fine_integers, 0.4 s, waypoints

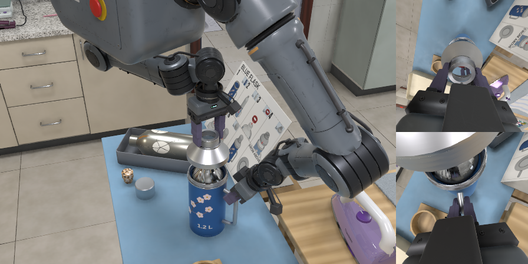R 204 -108 163, -11 57 -82, 98 18 -1, 13. L 191 -25 332, 0 0 -100, 99 -17 0, 57. Base. Camera -444 -719 1030, 53 61 -59, 75 -66 -1
20435,-10805,16329,-16794,-20029,-5205,1277,19116,-2479,33187,-24016,-20185,37,5715,0,0,0

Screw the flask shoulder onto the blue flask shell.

20411,-10803,16335,-16780,-20036,-5229,48,19101,-2491,28908,-24041,-20194,31,4294,-3,-5,1
